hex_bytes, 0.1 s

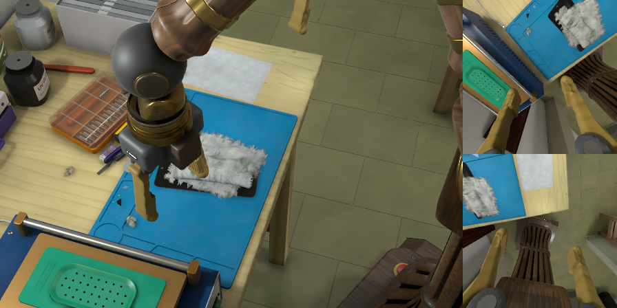R 119 628 772, 0 100 0, 70 0 72, 100. L -91 636 449, 0 100 0, 69 0 73, 70. Camera 1584, -2 79 62, 100 3 0

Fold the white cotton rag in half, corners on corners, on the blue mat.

8008008008008008000008709018488087FE7A3751
